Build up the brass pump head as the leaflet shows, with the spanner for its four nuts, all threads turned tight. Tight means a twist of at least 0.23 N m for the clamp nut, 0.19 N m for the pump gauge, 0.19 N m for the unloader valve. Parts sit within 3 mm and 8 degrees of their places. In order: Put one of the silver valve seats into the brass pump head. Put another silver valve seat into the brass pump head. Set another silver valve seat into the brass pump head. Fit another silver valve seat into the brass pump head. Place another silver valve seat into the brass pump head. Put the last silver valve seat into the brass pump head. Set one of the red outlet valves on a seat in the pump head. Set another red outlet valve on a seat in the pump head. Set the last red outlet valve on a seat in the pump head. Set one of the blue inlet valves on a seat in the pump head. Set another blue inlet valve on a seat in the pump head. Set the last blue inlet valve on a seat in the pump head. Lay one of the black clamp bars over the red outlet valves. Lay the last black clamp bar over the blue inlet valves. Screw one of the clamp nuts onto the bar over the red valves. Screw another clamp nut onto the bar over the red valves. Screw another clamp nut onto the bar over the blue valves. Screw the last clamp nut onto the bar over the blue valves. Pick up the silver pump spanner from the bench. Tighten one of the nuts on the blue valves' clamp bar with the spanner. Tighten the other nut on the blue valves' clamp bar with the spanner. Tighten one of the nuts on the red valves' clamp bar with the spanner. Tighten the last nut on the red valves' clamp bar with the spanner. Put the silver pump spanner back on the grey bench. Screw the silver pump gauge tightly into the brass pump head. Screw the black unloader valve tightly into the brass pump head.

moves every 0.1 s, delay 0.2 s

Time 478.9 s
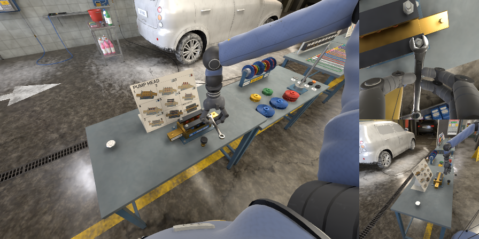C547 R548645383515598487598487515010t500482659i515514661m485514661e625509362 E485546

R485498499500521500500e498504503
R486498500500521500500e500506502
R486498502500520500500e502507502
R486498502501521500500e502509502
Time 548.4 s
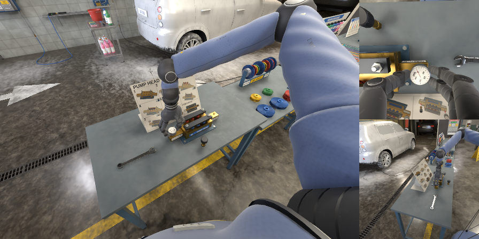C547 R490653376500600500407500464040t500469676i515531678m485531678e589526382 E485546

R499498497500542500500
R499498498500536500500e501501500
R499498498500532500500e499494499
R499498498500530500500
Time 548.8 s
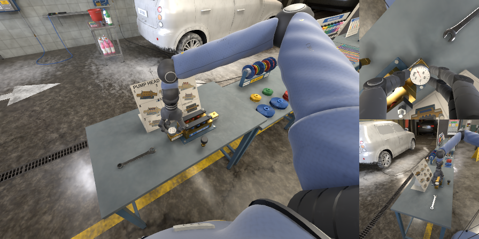C547 R490654375500600500404500530040t500469676i515531678m485531678e590530382 E485546

R499498498500529500500
R499498498500529500500e503504500
R499498498500530500500
R499498498500525500500
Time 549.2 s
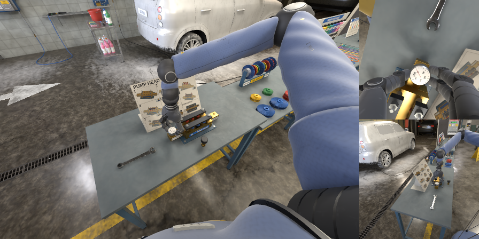C547 R490653375500600500426500567040t500469676i515531678m485531678e590530382 E485546

R500498499500514500500
Ri500486496m500479494
hold
hold
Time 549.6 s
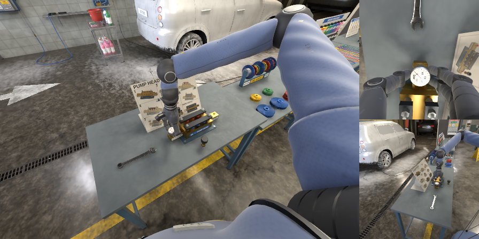C547 R490653375500600500450500587039t500469676i515529677m485533678e591531382 E485546

hold
Rt500512496i500493498m500488497
Rt500501500i500499500m500499500
Rt500499500i500501500m500501500
Rt500497500i500502500m500502500
Rt500497500i500503500m500503500
Rt500495500i500505500m500504500
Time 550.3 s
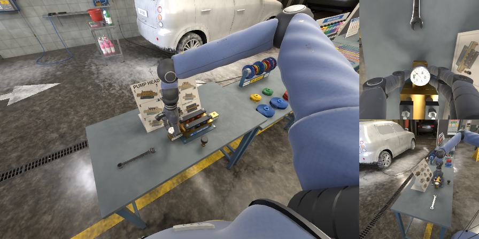C547 R490653375500600500451500587043t500467677i515531678m485535678e591531382 E485546

Ri500505500m500502500
Ri500504500
Ri500502500m500499500
Rt500499500
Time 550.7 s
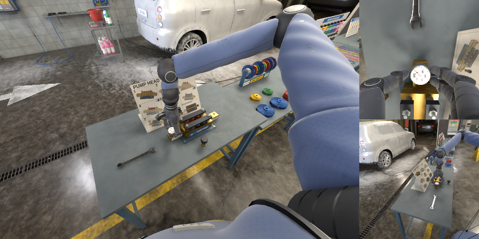C547 R490653375500600500451500587052t500463676i515536678m485538678e591531382 E485546

Ri500499500
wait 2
R499492499
R499484499
R499480498e500479496
R501482498500497500500e498470494
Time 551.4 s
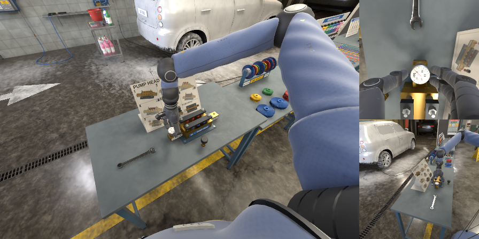C547 R490651375500600500451500587053t500462676i515537678m485537678e591530382 E485546

R504484498500488500500e503473493
R509488496500478500500m500499500
R515491494500467500500t500503499i500497499m500497499
R519494493500459499500t500500501i500499500m500499500e518493493
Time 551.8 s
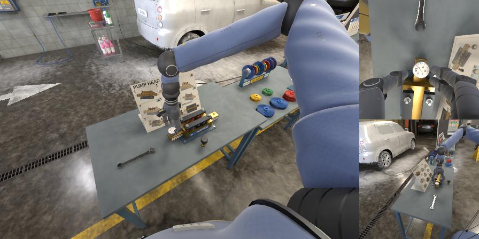C547 R492645375500600500442500581053t500462676i515537678m485537678e591520380 E485546

R520495493500455499500t500503500i500498500m500497500e518491492
R519496492500454499500t500500501i500500501m500500501e519492492
R519497492500454500500e521497492
R519497492500454500500t500499500m500501500e521496491
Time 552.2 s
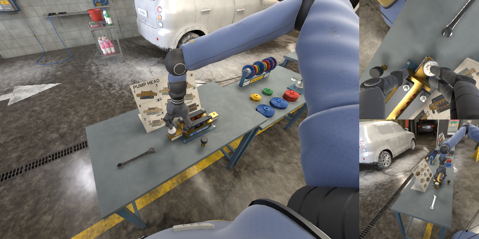C547 R499643372500600500407500536049t500463677i515535678m485535678e597516377 E485546

R520497493500454500500
R519498492500454499500
R520498492500454499500e519498491
R519497492500454499500e520497491
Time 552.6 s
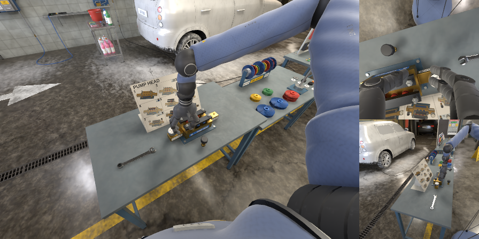C547 R508642370499600500405500470050t500463677i515535679m485535678e605514373 E485546

R519497492500454500500e521497489
R520498492500455500500e521500489
R520498492500455499500e523499489
R520497493500454499500e522500489
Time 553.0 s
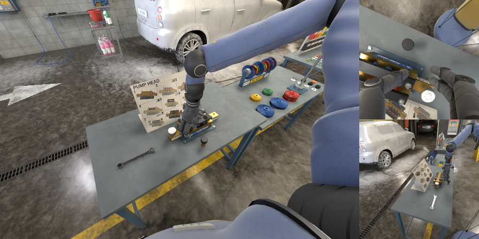C547 R516642367500600500443500418050t500463677i515535679m485536678e613512369 E485546

R519498492500454499500e522501489
R519499492500454500500e521503488
R518501493500456500500e521503488
R517502493500460500500e520505489
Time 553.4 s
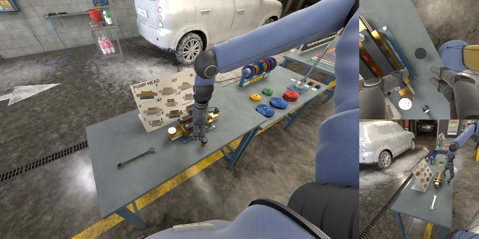C547 R524642364500600500505500400050t500463677i515535679m485536678e621512365 E485546

R513505494500470499500e513507494
R508506496501481499500e509507497
R502504498500491500500e505505498
R500501499500497500500e505503498
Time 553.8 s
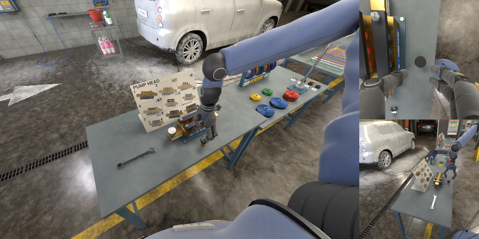C547 R531644362500600500553500415050t500463677i515535679m485536678e628513361 E485546

hold
hold
R499498498
hold
hold
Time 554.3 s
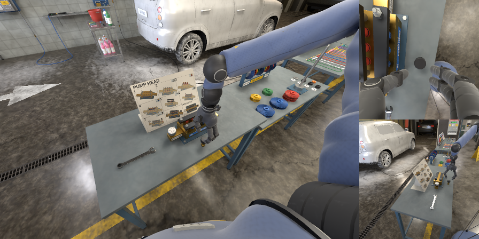C547 R531645362500600500557500418050t500463677i515535679m485536678e629513361 E485546

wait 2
R503504501
R506511503
R507517504
R506520504e510525501
R503521501e511531502
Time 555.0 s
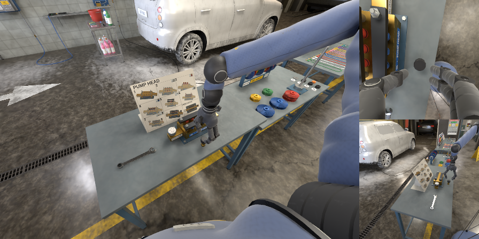C547 R533647363500600500557500418050t500463677i515535679m485536678e630515361 E485546

R501519500e508527502
R499514499
R499509499
R499505498
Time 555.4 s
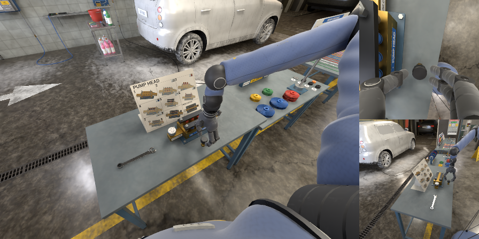C547 R534656364500600500557500418050t500463677i515535679m485536678e632525362 E485546

hold
hold
Rt500504500i500495500m500495500
Rt500505500i500494500
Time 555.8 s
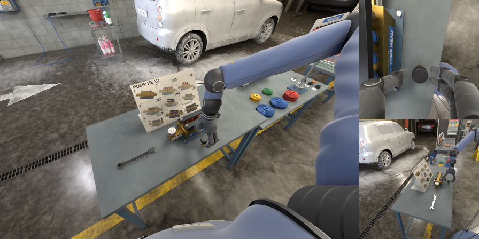C547 R535659364500600500557500418050t500463677i515535679m485536678e631527363 E485546

Rt500505500i500494500m500495500
Rt500505500i500494500m500495500
Rt500505500i500494500m500495500
Rt500505500i500494500m500495500
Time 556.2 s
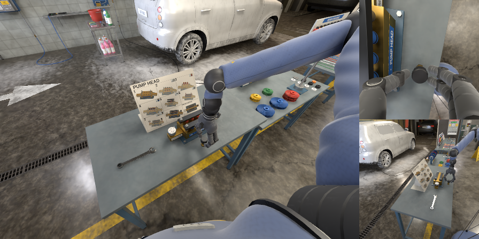C547 R534659364500600500557500418040t500468677i515530679m485531678e631527363 E485546

Rt500505500i500494500m500495500
Rt500505500i500498500m500495500
Rt500501500i500498499m500499500
Rt500506498i500494498m500496499
Rt500511496i500489497m500492497
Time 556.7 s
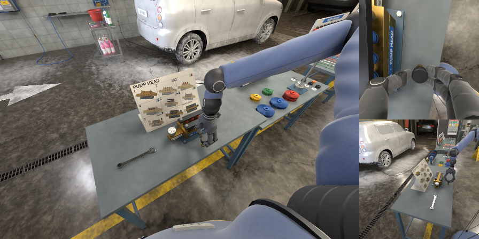C547 R534658364500600500557500418030t500472677i515525679m485525679e631527363 E485546

Rt500516494i500487496m500488496
hold
Ri500487496
Rm500488496
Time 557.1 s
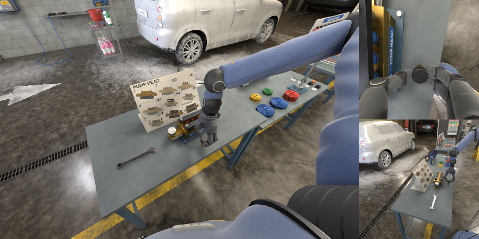C547 R534659364500600500557500418028t500474676i515524678m485525678e631527363 E485546

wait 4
R499497499
hold
hold
hold
R499493498
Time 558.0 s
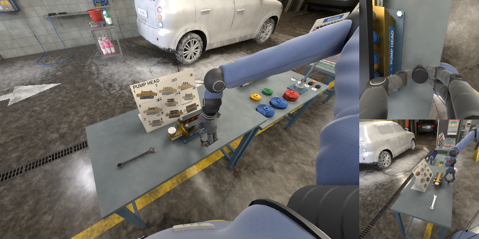C547 R534658364500600500557500418028t500474676i515523678m485524678e631527363 E485546

R499488498
R499486499
R499486499
R499484499
R499481500
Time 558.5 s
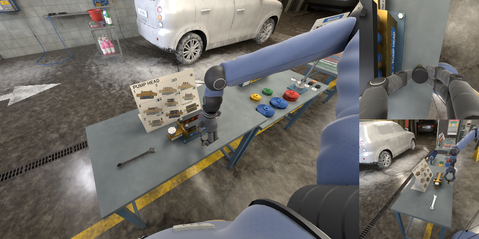C547 R534655364500600500557500418028t500474676i515523678m485524678e632525362 E485546

R500474501500497500500e507486491
R502467505500494500500e510482488
R505461513500486500500e514481484
R509461521500478499500e515484484
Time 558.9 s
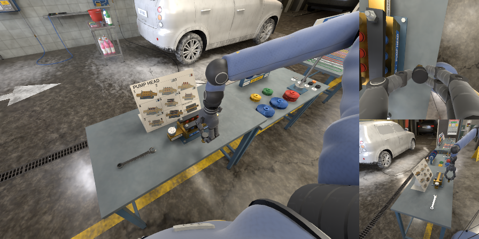C547 R534648365500600500558500419028t500474676i515523678m485524678e633521360 E485546

R513468530500471499500e514489485
R514475536500466499500e512492488
R516482538500463499500e509489489
R515485538500463500500e505488491
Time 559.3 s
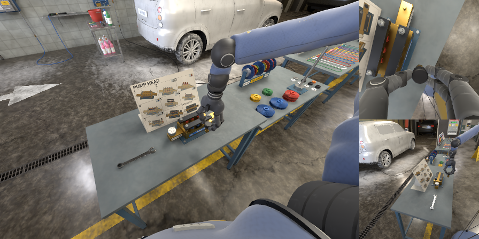C547 R538633373500600500579500439028t500474676i515523678m485524678e638514354 E485546

R515489538500462500500e503492494
R516491538501461499500e502497497
R517492539501461499500e501498499
R517495540501461500500e498499501
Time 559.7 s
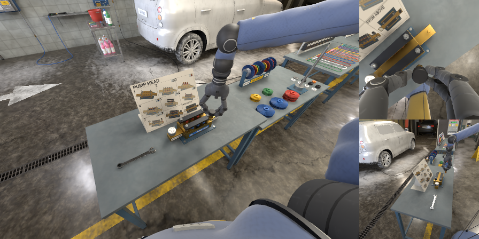C547 R545627389499600499599500487028t500474676i515523678m485524678e640509350 E485546

R517500540501460500500e496499503
R516509536501463499500e494503506
R513517531501469499500e493508509
R509525522501477500500e494511509
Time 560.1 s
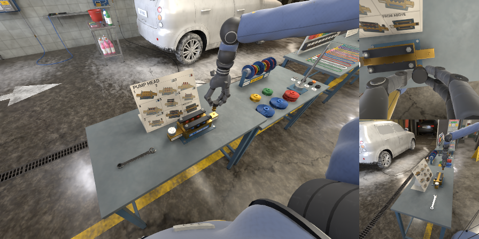C547 R552626406500600499591501542028t500474676i515523678m485524678e639508351 E485546

R505529513501485500500
R502528505501493500500
R500521501501497500500
R499512499
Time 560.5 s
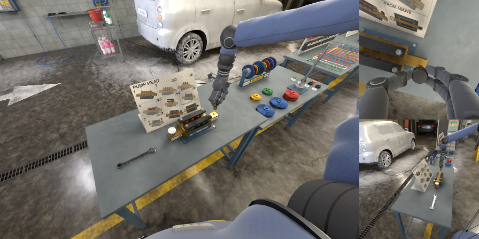C547 R557636417500600499570501571028t500474676i515523678m485524678e636511354 E485546

hold
R499499498
hold
hold
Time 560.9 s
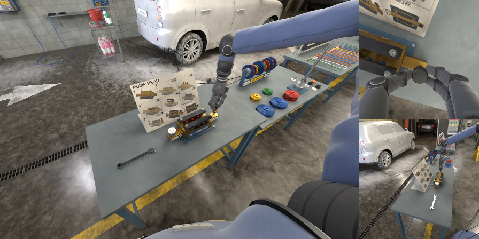C547 R557643417500600500568500573028t500474676i515523678m485524678e636514356 E485546

hold
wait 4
R500500498
R501503497e504511501
R500503497e504515502
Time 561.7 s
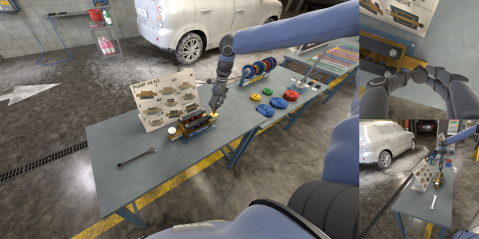C547 R557643417500600500569500573028t500474676i515523678m485524678e636514356 E485546

R500502498e505514501
R499500500e503509501
R500500499
R499499499
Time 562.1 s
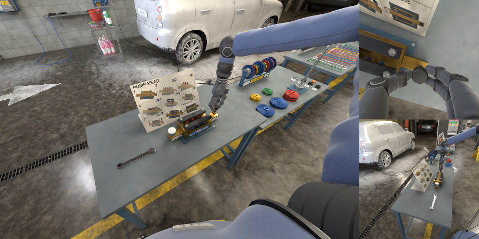C547 R557645417500600500569500573028t500474676i515523678m485524678e637518356 E485546

hold
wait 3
R499499499
hold
R499499498
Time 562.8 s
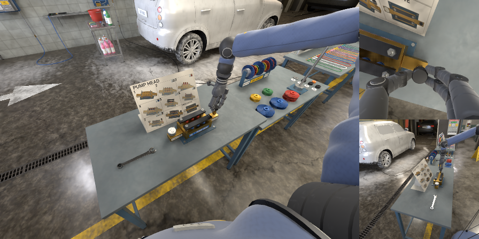C547 R557646417500600500569500573028t500474676i515523678m485524678e638519356 E485546

R499499498501503500500
R499498499501515500500
R499498499500528500500
R499498500500540500500
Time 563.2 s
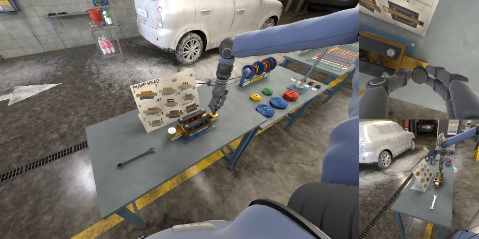C547 R557646417500600500570500572027t500474676i515523678m485524678e638520356 E485546

R499498500500547500500e501508501
R499498500500549500500
R499498499500550500500
R499498499500550500500e504509500
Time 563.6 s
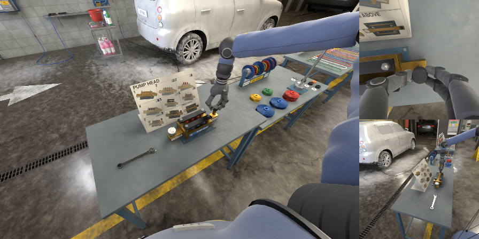C547 R557646417500600500596500528027t500474676i515523678m485524678e639522356 E485546

R500498499500550500500
R499498499500550500500e503507500
R500498499501550500500
R500498499501550500500
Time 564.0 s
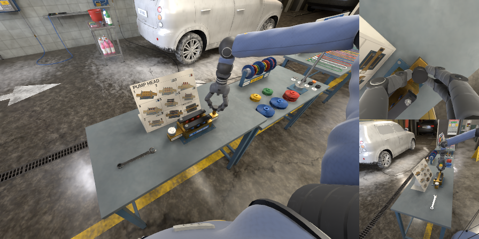C547 R557646417500600500591500458027t500474676i515523678m485524678e639526356 E485546

R499498499500550500500e503509500
R499498499500550500500
R499498499500550500500e502506500
R500498499501550500500
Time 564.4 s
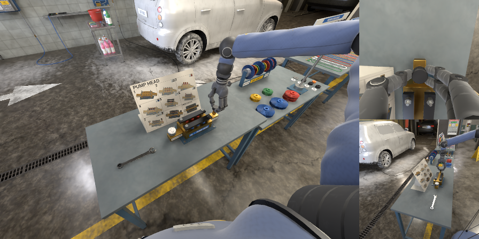C547 R558646418500600500541500409027t500474676i515523678m485524678e641529356 E485546

R500498499501550500500
R500498498500550500500e502508500
R499498498500550501500
R499498498501550500500e501506500
